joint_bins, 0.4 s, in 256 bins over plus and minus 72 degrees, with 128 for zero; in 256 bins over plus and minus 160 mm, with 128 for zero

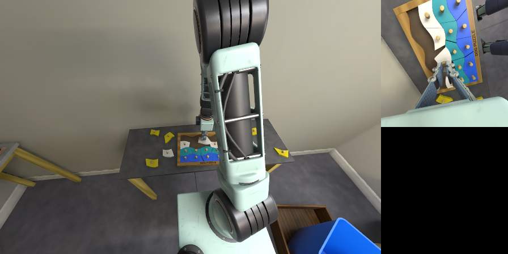R joints -17 30 -18 125 19 28 80, 415 6 106, 0 0 -100, -99 11 0, 11. Torso joints 397. Base. Camera -5 127 741, 62 -6 -78, -10 -99 0

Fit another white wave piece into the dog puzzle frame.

120 136 132 126 132 122 136 11 128 128 128 128
